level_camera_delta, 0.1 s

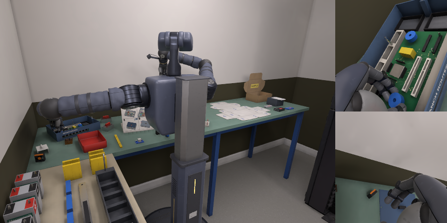R -46 219 1503, -1 100 0, 1 0 100, 29, tips 15 25 124, 24 69 125, 7 69 125, -10 40 66, -21 39 60. L -688 509 1135, 0 100 -1, 20 -1 -98, 16, tips 24 -31 123, 23 -65 126, 6 -61 124, -9 -40 58, -21 -40 53. Base. Camera 547, 0 31 95, 100 -1 0

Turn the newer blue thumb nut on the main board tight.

R501500500t500500500i501500499r500500500l500500500 L503500501500542500484t489475490i499516494m500509496r499499499l500499498 B500500500
